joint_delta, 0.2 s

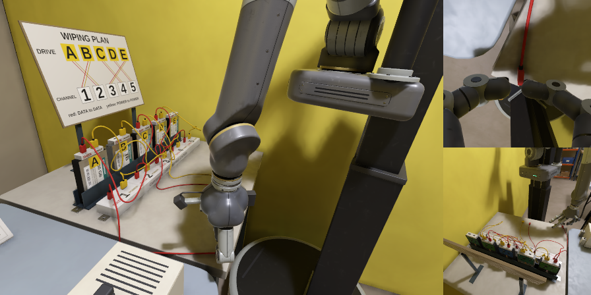R joints -85 60 -6 112 12 13 110, 153 429 44, 4 -5 -100, 70 -71 6, 11, tips 0 -19 156, 30 119 162, 0 15 157, -30 123 158. Torso joints 864. Base. Camera -53 755 454, 52 -76 -39, -80 -59 8

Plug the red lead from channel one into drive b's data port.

R493527503478508493506498t500502501i500505496m500498501r500500500 B500500500
